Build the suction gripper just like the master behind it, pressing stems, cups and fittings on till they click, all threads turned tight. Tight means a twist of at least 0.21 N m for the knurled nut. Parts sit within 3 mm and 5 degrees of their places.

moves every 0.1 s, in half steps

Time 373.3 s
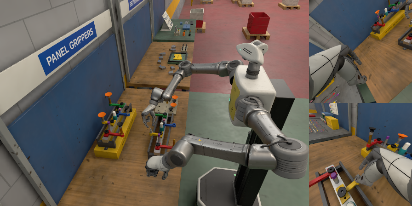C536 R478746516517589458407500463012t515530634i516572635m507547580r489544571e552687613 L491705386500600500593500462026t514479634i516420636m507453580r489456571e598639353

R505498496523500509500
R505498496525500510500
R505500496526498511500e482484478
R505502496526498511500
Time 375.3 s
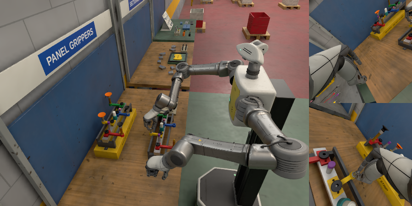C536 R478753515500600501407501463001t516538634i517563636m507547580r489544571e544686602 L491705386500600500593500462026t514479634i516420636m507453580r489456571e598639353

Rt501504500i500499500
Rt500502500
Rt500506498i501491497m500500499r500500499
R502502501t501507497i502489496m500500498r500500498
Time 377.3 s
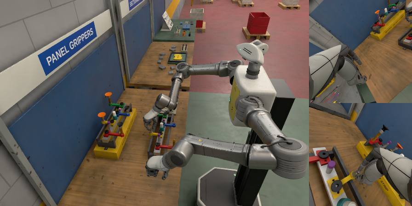C536 R478754515500600501407501463007t516533634i517567635m507547577r489544568e544686601 L491705386500600500593500462026t514479634i516420636m507453580r489456571e598639353

Ri498510499m500500502r500500503
R502492501i500502500m500500502
R501474503t500498500i500500501m499500502r500500502
R502454508
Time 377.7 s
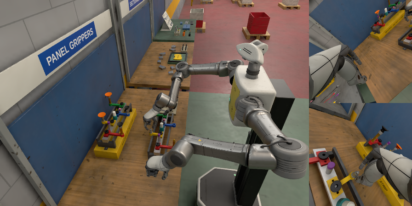C536 R478751515500600501407501463013t515530634i516573635m507547579r489544571e544684602 L491705386500600500593500462026t514479634i516420636m507453580r489456571e598639353

R500442523
R500442544i500499500e511452534
R496454579500496500500e523448552
R496466604500494500500e535458564
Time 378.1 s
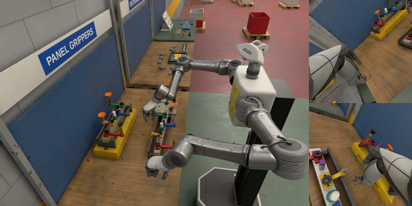C536 R477740527500600501408500461014t515529634i517573635m506547579r489544571e547675609 L491705385500600500593500462026t514479634i516420636m507453580r489456571e598639353

R497482621499494497500
R501494623498494499500
R505504623500492500500
R510508623500490500500e554476559
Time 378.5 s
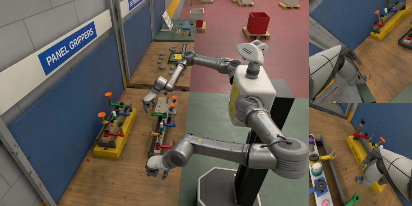C536 R477740552500600501410501456014t515529634i517573635m506547579r489544571e558670625 L491705386500600500593500462026t514479634i516420636m507453580r489456571e598639353

R515512622500490500500
R519516619500492500500
R525520621500492500500
R528520620500490500500
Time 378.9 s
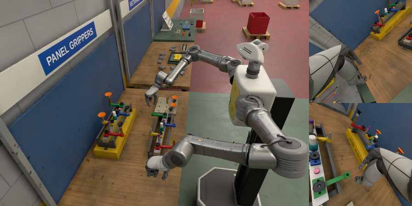C536 R481743577500600500413500450014t515529634i517573635m506547579r489544571e571666636 L491705386500600500593500462026t514479634i516420636m507453580r489456571e598638353

R534522617500490500500
R541524614501490498500e549478531
R544528611501490498500e545480526 Le495504501
R547528610500490500500
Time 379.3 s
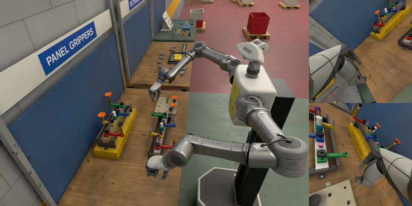C536 R489749601500600500417500444014t515529634i517573635m506547579r489544571e582662643 L491705386500600500593500462026t514479634i516420636m507453580r489456571e598638353

R553530609500490500500
R555526605500490500500
R561532602501492498500
R562534601501492498500
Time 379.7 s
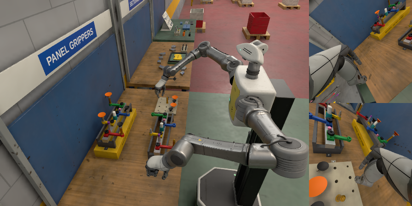C536 R500755623500600500421500439014t515529634i517573635m506547579r489544571e594664649 L491705386500600500593500462026t514479634i516420636m507453580r489456571e598639353

R564534597501492498500
R561534591500494500500e539520513
R556532579e533516507
R548530565e526514508
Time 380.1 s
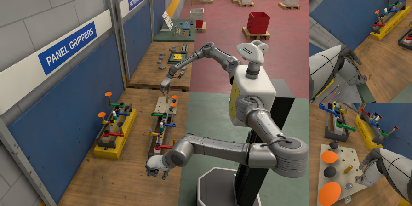C536 R512763641500600500423500436014t515529634i517573635m506547579r489544571e604667652 L491705386500600500593500462026t514479634i516420636m507453580r489456571e598639353

R537526544
R524520530
R512512516
hold
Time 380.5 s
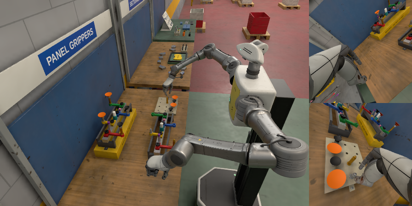C536 R516766646500600500423500436014t515529634i517573635m506547579r489544571e607670653 L491705386500600500593500462026t514479634i516420636m507453580r489456571e598639353

hold
hold
R503498499
R503498499
hold
R501498498
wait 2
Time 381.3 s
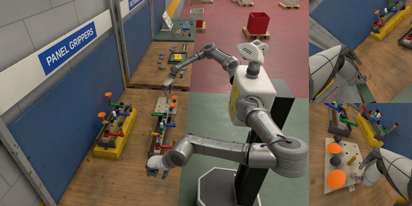C536 R516766646500600500423500436014t515529634i517573635m506547579r489544571e606670653 L491705386500600500593500462026t514479634i516420636m507453580r489456571e598639353

R503502499
R502520497
R502540497
R501550498
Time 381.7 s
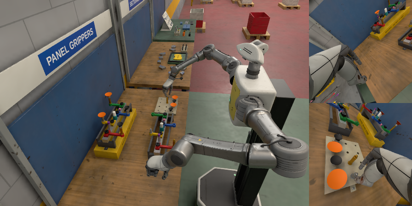C536 R516771646500600500423500436014t515529634i517573635m506547579r489544571e605673653 L491705386500600500593500462026t514479634i516420636m507453580r489456571e598639353

R502544501
R503526499
hold
hold
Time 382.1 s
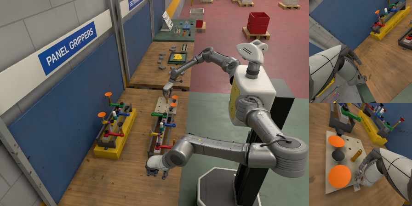C536 R516777646500600500423500436014t515529634i517573635m506547579r489544571e604677652 L491705386500600500593500462026t514479634i516420636m507453580r489456571e598639353

R503498499t500501500i500498500
Rt501504500i500495500
hold
Rt501504500i500495500
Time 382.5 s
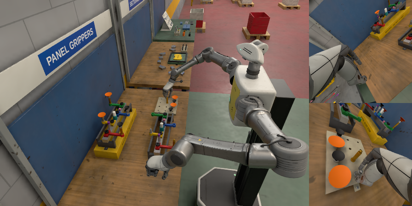C536 R516777646500600500423500436009t516532634i517569636m506547579r489544571e604677652 L491705386500600500593500462026t514479634i516420636m507453580r489456571e598639353

Rt500503500i500495500m500500501
Rt500503500i500495500
Rt500503500i500494500
Rt500501500i500498500
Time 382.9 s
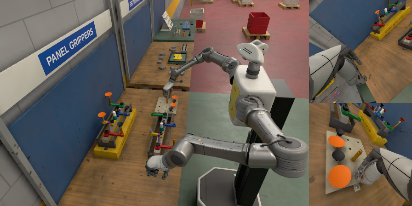C536 R516777646500600500423500436004t516535634i517565636m506547580r489544571e604677652 L491705386500600500593500462026t514479634i516420636m507453580r489456571e598639353

Rt501510497i502489496m500500499r500500499
Rt502522492i504479491m500500497r500500497
Rt504530487i506471485m500500496
Rt503529487i505472486r500500497
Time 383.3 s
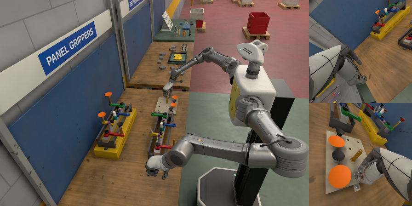C536 R516777646500600500423500436001t516537634i518562635m506547578r489544569e604677652 L491705386500600500593500462026t514479634i516420636m507453580r489456571e598639353

Rt503529488i505471486m500500497r500500497
Rt503529488m500500497r500500497
Rt503529488m500500497r500500497
R503496499t503529488m500500497r500501497
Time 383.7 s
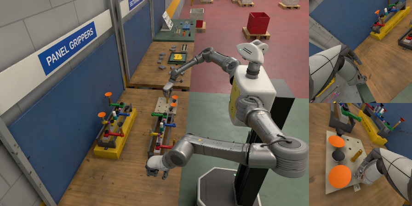C536 R516777646500600500423500436001t516537634i518562635m507547574r489544565e604677652 L491705386500600500593500462026t514479634i516420636m507453580r489456571e598639353

R503484499t503529488m500500497r500501497
R503472499t503529488m500500497r500501497
R502466501t503529488m500500497
R503468499t503529488m500500497r500501498e499482502
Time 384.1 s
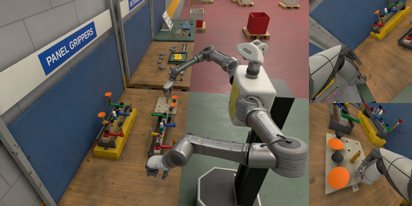C536 R516773646500600500423500436001t516537634i518562635m507547571r489545562e605674653 L491705386500600500593500462026t514479634i516420636m507453580r489456571e598639353

R503480499t503529488m500501497e496484500
Rt503529488r500502499
Rt503529488m500501499
Rt504529488
